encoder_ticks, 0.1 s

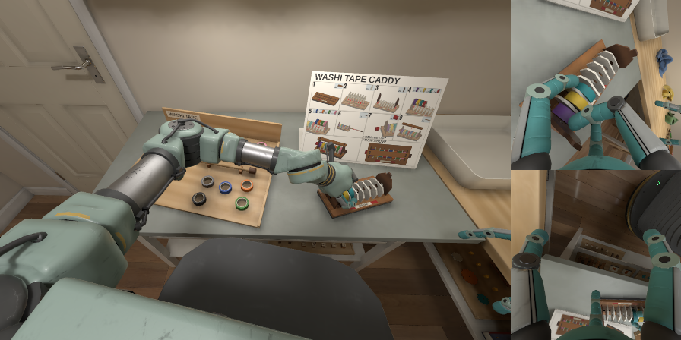R joints 85 94 -85 124 -125 109 86, 303 -470 101, 0 0 -100, 0 100 0, 142, tips 0 -82 147, 71 41 147, -71 41 147. L joints 76 9 -94 103 -154 53 32, 487 -198 72, 35 -69 -63, 28 -56 78, 54, tips 0 -29 102, 32 -19 147, -34 -19 147. Torso joints 316. Base. Head 12 50. Camera 101 13 547, 63 13 -76, 20 -98 0
3011,3116,1082,3463,627,3285,3021,142,0,-82,147,71,41,147,-71,41,147,2907,2153,974,3218,292,2655,2416,54,0,-29,102,32,-19,147,-34,-19,147,316,0,0,2048,2181,2612

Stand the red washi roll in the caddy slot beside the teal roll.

3011,3116,1082,3463,627,3285,3021,142,0,-82,147,71,41,147,-71,41,147,2907,2153,974,3218,292,2655,2416,58,0,-29,101,36,-20,147,-35,-21,146,316,0,0,2048,2181,2612
